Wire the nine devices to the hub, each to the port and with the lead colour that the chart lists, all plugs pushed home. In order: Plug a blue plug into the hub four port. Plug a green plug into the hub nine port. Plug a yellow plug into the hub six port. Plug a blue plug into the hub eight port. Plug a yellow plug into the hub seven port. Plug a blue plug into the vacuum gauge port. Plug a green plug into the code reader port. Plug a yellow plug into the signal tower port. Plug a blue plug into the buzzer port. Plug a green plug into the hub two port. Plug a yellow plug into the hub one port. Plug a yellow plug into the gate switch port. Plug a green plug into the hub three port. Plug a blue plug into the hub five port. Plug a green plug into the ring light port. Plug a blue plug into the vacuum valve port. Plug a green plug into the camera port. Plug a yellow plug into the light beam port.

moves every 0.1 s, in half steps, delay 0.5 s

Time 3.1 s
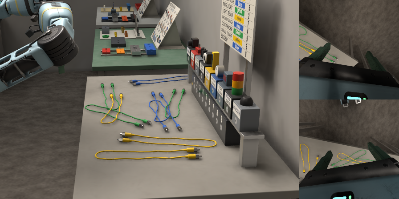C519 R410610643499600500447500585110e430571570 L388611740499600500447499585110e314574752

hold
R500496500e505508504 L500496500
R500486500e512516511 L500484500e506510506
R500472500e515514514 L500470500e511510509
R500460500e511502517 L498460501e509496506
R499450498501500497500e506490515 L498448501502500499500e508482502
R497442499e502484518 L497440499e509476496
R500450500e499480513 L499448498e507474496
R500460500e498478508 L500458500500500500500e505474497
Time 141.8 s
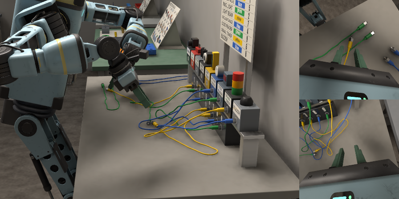C519 R498617568555583505510499401033e392580546 L456656730456583535563500578031e477584783

hold
hold
hold
hold
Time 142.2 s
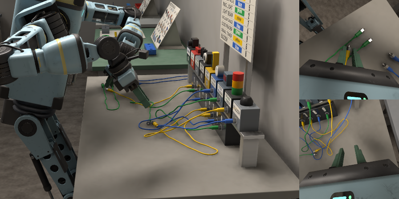C519 R498617568555583505510499401033e392580547 L450656736459583537567500575018e475584788

L500504500
L500510500
L500512500
L500512500
L500512500
L500512500
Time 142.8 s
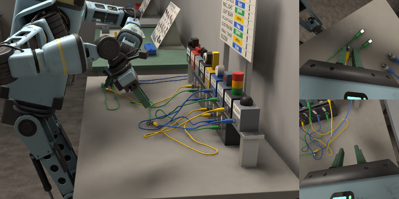C519 R498617568555583505510499401033e392580547 L450656736459583537567500575018e475584788

L500510500
L500510500
L500512500
L500512500
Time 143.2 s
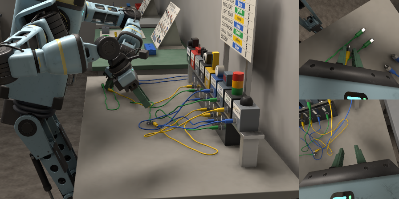C519 R498617568555583505510499401033e392580547 L450659736459583537566500575018e474585788

L500500500
hold
hold
hold
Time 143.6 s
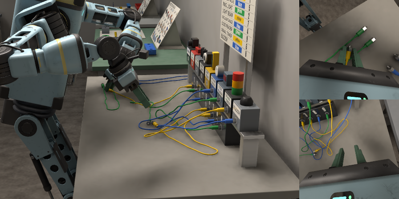C519 R498617568555583505510499401033e392580546 L450661736459583537567500575018e474587788

hold
hold
L503500501501502502515
L504500499
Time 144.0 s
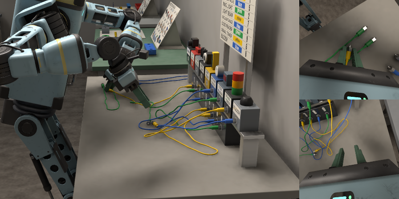C519 R498617568555583505510499401033e392580546 L450662736459583537567500575018e474587788

L513500491500502500500
L520500484
L515500487
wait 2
L500500500500500500467
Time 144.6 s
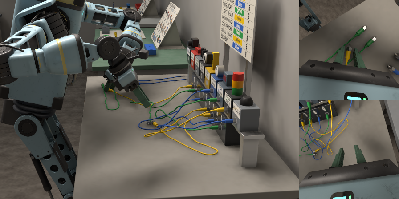C519 R498617568555583505510499401033e392580547 L450662736458583538567500574033e475587787

hold
hold
hold
hold
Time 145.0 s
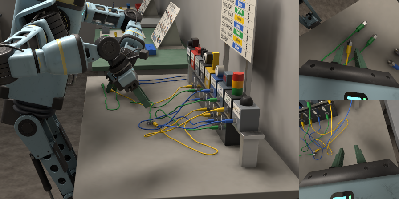C519 R498617568555583505510499401033e392580546 L453662734459583538568500574033e476587785

hold
L518492483
L534478468
L539442464
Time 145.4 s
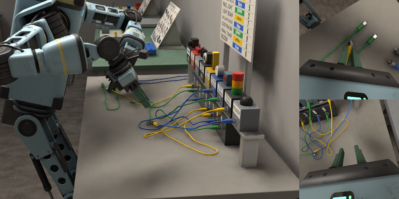C519 R498617568555583505510499401033e392580547 L453662734459583538568500574013e476587785

L534410472
L523392484500492500500
L514394495500478500500e500438522
L521418503500452500500e488452542
L532446505501430502500e476472557
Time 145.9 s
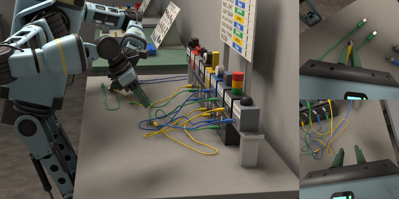C519 R498617568555583505510499401033e392580547 L457659731459583538568500574013e477586782

L537470504499418503500e471490563
L538488503500416500500e466498564
L538496503500416500500e462502562
L538494503499416498500e457498561
